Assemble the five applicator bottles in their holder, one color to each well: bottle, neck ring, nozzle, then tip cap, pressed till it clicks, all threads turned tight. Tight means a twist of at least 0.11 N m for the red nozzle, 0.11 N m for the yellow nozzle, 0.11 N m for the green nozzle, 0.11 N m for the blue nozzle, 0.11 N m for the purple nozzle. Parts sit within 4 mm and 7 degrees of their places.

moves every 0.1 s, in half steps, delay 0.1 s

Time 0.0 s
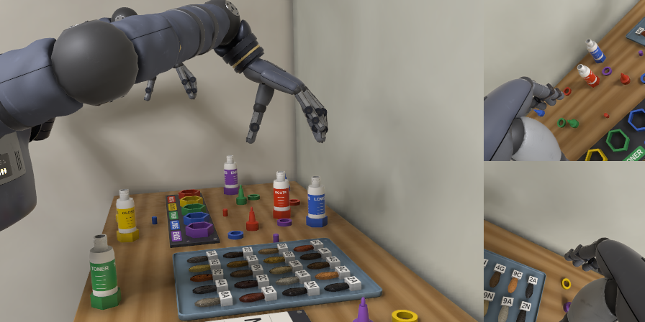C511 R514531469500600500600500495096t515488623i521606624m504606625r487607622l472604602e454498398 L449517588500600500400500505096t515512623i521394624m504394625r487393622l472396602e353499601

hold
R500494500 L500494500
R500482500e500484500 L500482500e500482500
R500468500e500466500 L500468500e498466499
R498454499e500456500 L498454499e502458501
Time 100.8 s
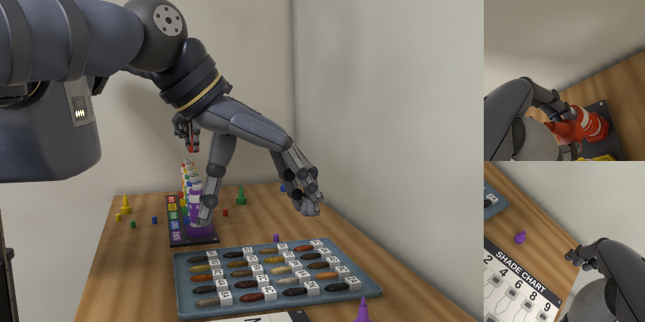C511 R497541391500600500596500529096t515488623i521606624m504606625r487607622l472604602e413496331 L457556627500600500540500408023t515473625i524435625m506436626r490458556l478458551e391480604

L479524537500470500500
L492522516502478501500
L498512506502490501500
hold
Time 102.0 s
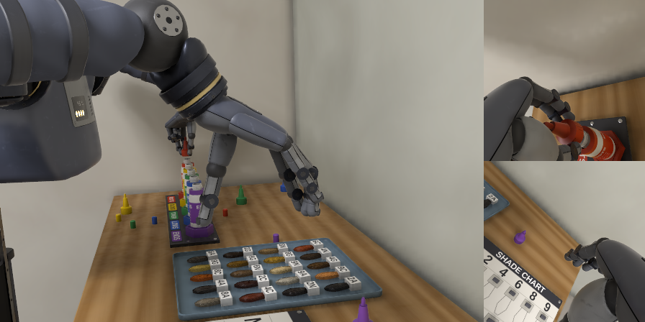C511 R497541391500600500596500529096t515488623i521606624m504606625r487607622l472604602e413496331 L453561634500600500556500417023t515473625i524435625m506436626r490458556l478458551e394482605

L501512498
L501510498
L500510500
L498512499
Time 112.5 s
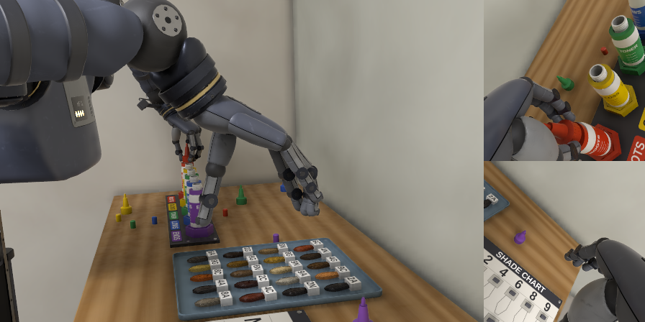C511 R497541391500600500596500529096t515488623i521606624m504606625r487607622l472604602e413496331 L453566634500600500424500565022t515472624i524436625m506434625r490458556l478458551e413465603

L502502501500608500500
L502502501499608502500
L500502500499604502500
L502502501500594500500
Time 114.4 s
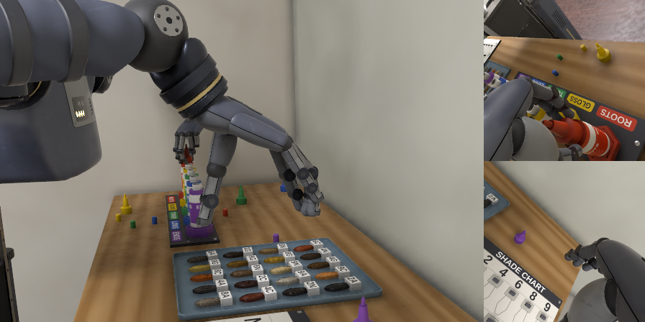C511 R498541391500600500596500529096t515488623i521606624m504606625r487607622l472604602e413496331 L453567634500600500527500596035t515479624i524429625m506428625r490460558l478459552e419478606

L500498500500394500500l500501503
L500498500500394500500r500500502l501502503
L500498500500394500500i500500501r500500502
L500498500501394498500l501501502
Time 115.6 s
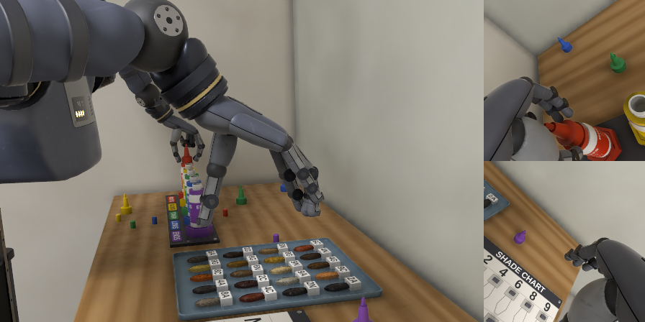C511 R497541391500600500596500529096t515488623i521606624m504606625r487607622l472604602e413496331 L453566633500600500409500458037t515479624i524428626m506427625r490460566l479461559e393455595

L499502502501442503500e413560498
L500500500501424503500e434566504
L502498501502408501500
L503498503502398501500
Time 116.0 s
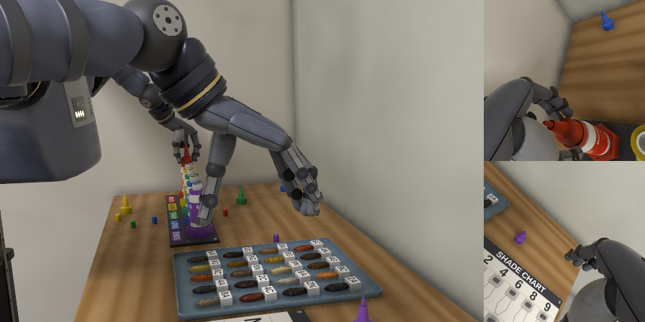C511 R497541391500600500596500529096t515488623i521606624m504606625r487607622l472604602e413496331 L453566633500600499442499419037t515479624i524428626m506427625r490460567l478461560e379469596

L503500503502394501500
L503500503502394501500
L501500503501396503500
L499500502501404503500
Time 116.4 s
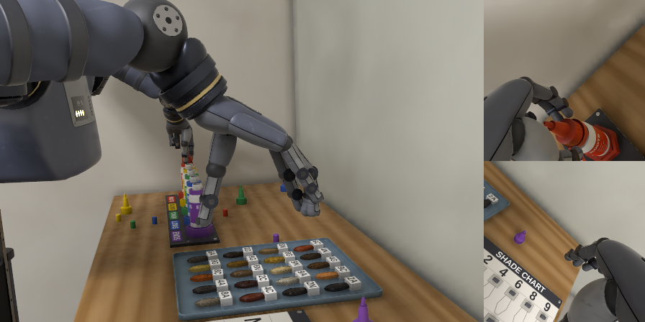C511 R497541391500600500596500529096t515488623i521606624m504606625r487607622l472604602e413496331 L453566633501600499515499401037t515479624i524428626m506427625r490460567l478461560e388479603

L499500502501416503500
L502500501499434502500
L502500501500452500500
L500500500500474500500
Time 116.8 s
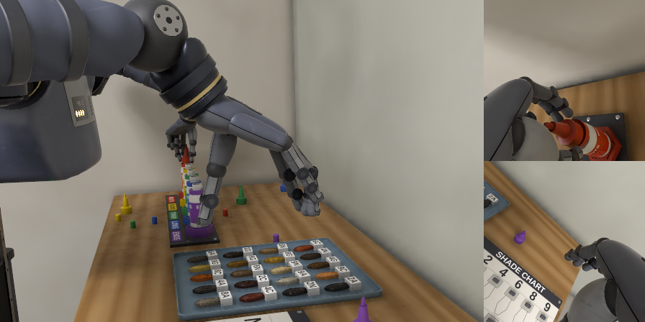C511 R497541391500600500596500529096t515488623i521606624m504606625r487607622l472604602e413496331 L453566633500600500566500425037t515479624i524428626m506427625r490460567l478461560e398485606

hold
hold
hold
hold
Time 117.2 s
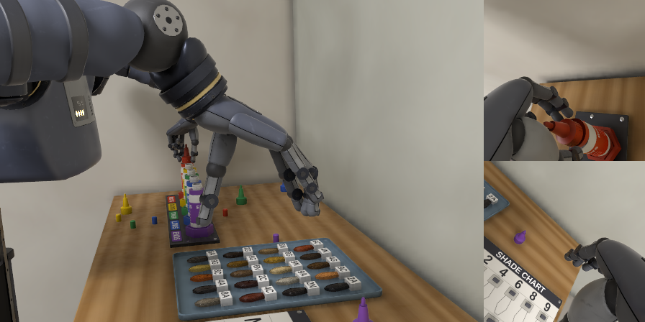C511 R497541391500600500596500529096t515488623i521606624m504606625r487607622l472604602e413496331 L453566633500600500571499430037t515479624i524428626m506427625r490460567l478461560e399485607

Lt500495500i500506500m500505500
hold
Lt500495500i500507500m500505500
Lt500496500i500507500m500505500
Lt500499500i500504500m500505500
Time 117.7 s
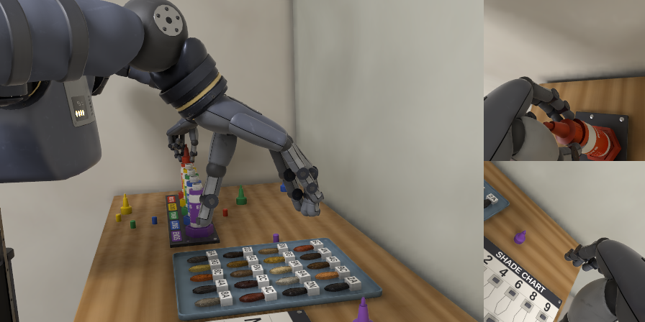C511 R497541391500600500596500529096t515488623i521606624m504606625r487607622l472604602e413496331 L453566633500600500571500430027t515475624i524434626m506432625r490460567l478461560e399485607

Lt500501500i500501499m500506500
Lt500492498i499505498m500502498r500500499l501500499
Lt501484496i499508498m500504498r500500497l501500497
Lt501483496m500504498
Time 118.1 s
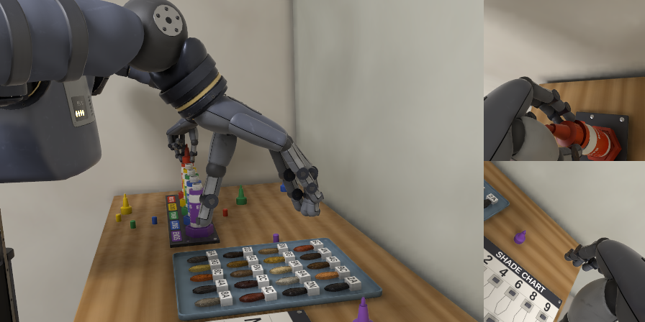C511 R497541391500600500596500529096t515488623i521606624m504606625r487607622l472604602e413496331 L453566633500600500571500430025t515475624i524436625m506435625r490460566l479461559e399485607

Li499508498m500505498r500500497l501500497
L500500500500522500500t501486497m500506498r500500497l501499497
L499500502500564500500
L500500500500594500500r500500497l500500498e442462478
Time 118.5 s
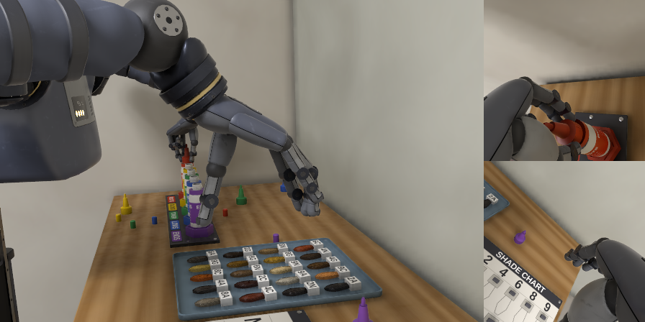C511 R498541391500600500596500529096t515488623i521606624m504606625r487607622l472604602e413496331 L453566634500600500562500422023t515474624i524436626m506435625r490460562l479460555e395482605

L498500499500604500500t502485496i498509497r500499497l500500498
L498500499500606500500t502483495i498510497m500507497l500500498
L500500500500606500500t502481495m500508497r500499497l500499498
L500500500498606499500t501480494i498511496
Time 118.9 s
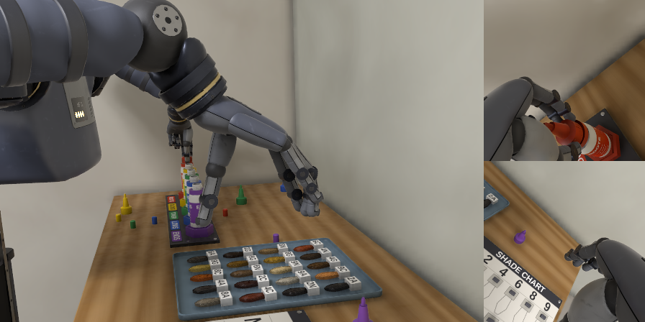C511 R497541391500600500596500529096t515488623i521606624m504606625r487607622l472604602e413496331 L453566634499600500490500401023t516474624i524436626m506435625r490459559l479460553e382473599

L498500499499604497500r500499498l500499499
L498500499501594498500l500499499
L499500502501576498500
L501500503501562498500i499511497r500499499
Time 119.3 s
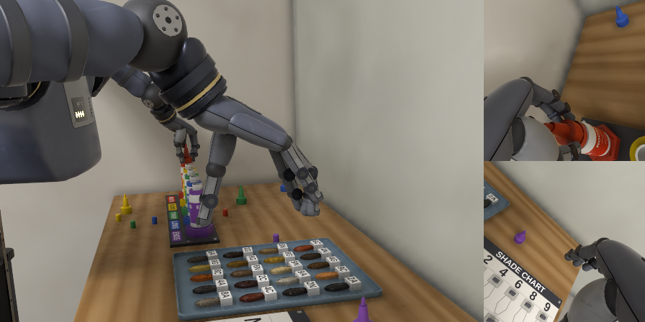C511 R497541391500600500596500529096t515488623i521606624m504606625r487607622l472604602e413496331 L453566633499600500426499432023t515473624i524436625m506435625r490458557l478459551e384461594

L503500503501560498500
L503500503500574500500e593468510
L502500501498592499500
L499500497498602499500
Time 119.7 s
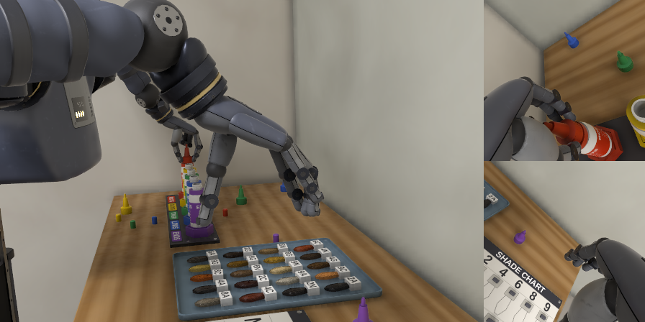C511 R497541391500600500596500529096t515488623i521606624m504606625r487607622l472604602e413496331 L453566634499600501402500478022t515473624i525436626m507435625r490458556l478459551e402455596

L498502499498604499500
L500502500497606501500
L501500498497606501500
L501500498498604499500
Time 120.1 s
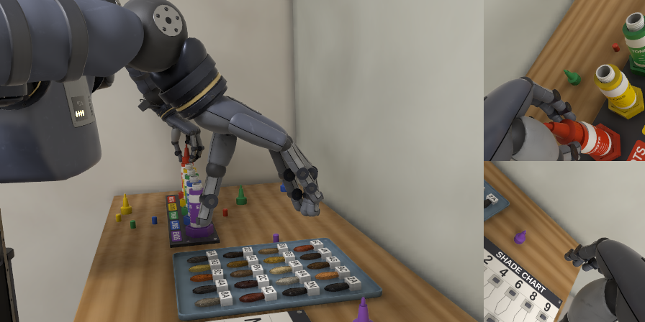C511 R497541391500600500596500529096t515488623i521606624m504606625r487607622l472604602e413496331 L453567634499600501416499554022t515473624i525436626m507435625r490458556l478459551e411464602

L500502500500604500500
L500500500500606500500
L500500500500604500500
L500502500499594502500
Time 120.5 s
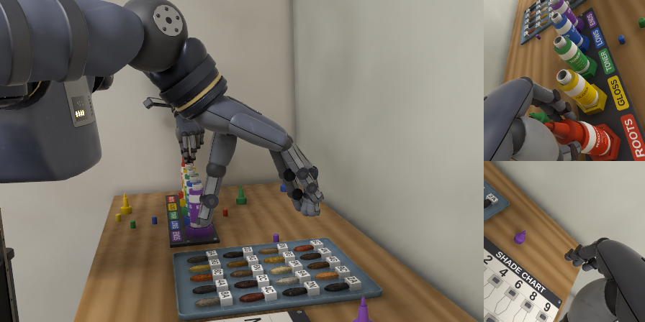C511 R497541391500600500596500529096t515488623i521606624m504606625r487607622l472604602e413496331 L453567634500600500479500598022t515473624i525436626m507435625r490458556l478459551e417475606

L500500500499582502500
L500500500500566500500
L500500500500554500500
L500500500502542501500
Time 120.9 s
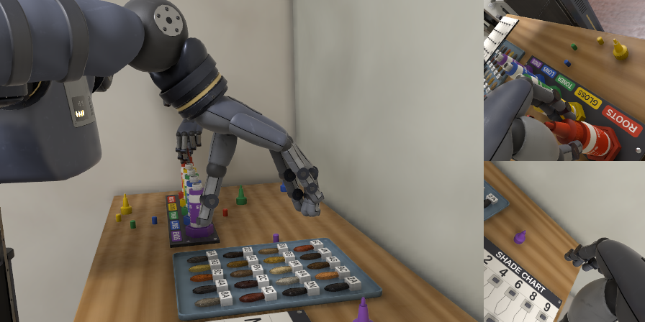C511 R497541391500600500596500529096t515488623i521606624m504606625r487607622l472604602e413496331 L453567634500600500535500594022t519473624i524436626m506436625r490458556l478459551e419481607

L499502502502532501500
L499500502500520500500t495481494i498512496r500499500
hold
Lt493482494i498513496
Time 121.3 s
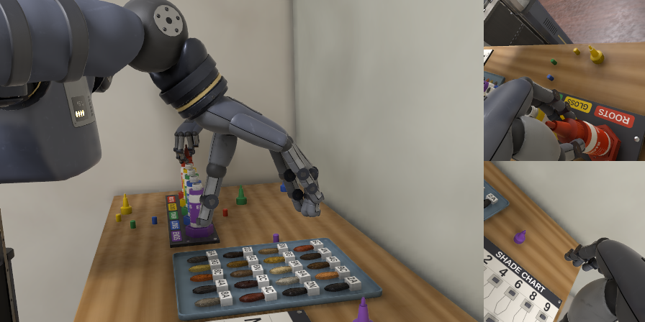C511 R497541391500600500596500529096t515488623i521606624m504606625r487607622l472604602e413496331 L453567633500600500553500585022t521473624i524435626m506437625r490457556l478459551e420482607

hold
Lt494485496i499511497m500505498
Lt497494499i499505499m500502499
Lt500501500i500499500m500499500
Lt500502500i500498500m500498500
Lt499503500i500497500m500497500
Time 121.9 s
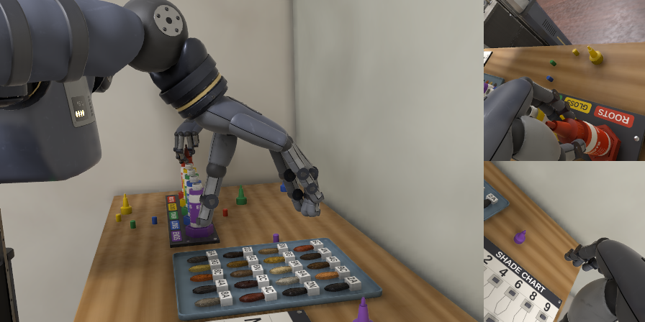C511 R497541391500600500596500529096t515488623i521606624m504606625r487607622l472604602e413496331 L453567634500600500553500585025t522475624i524433626m506435625r490457556l478459551e420482607

Lt499504500i500497500m500496500
Lt497505500i500494499m500493500r500502503l500500502
Lt496502500i500496499r500503504l500501503
Lt495501500r500502507l501502506
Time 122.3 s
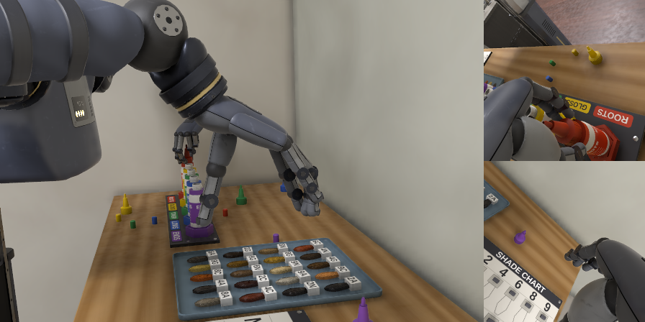C511 R497541391500600500596500529096t515488623i521606624m504606625r487607622l472604602e413496331 L453567634500600500553500585036t519479624i524428625m506428625r490459559l478459553e420481607

hold
Lt498500500m501500500r500500504l500500503
Ll500500502
Lr500500502l500500502
Lt499500500
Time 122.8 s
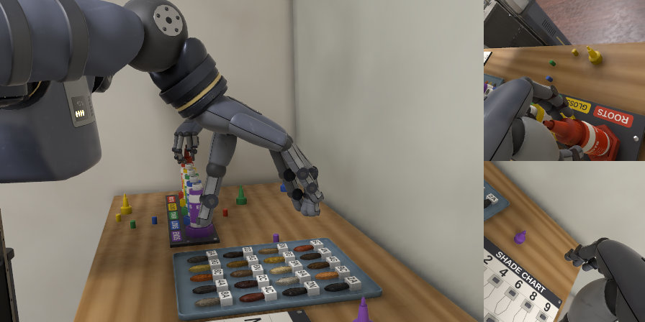C511 R497541391500600500596500529096t515488623i521606624m504606625r487607622l472604602e413496331 L453567634500600500553500585036t516479624i524427625m507428625r490460565l478460559e420481607

hold
L500500500500498500500
L498500499500466500500
L498498499500424500500
L500496500500400500500
